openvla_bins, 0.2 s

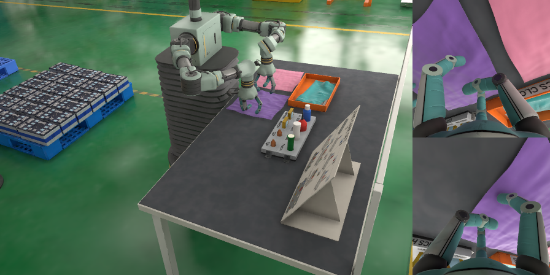R 209 -127 1828, 9 81 58, 52 -54 67, 54, tips 0 23 115, 36 20 146, -35 20 146. L 323 -263 1962, 9 81 58, 52 -53 67, 56, tips 0 -26 111, 36 -20 147, -35 -20 146. Base. Camera 990, -9 -81 -58

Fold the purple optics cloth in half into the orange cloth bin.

128 128 128 128 128 128 68 128 128 128 123 125 129 133 124 129 128 128 128 128 128 128 100 128 128 128 128 128 128 128 128 128 128 128 128
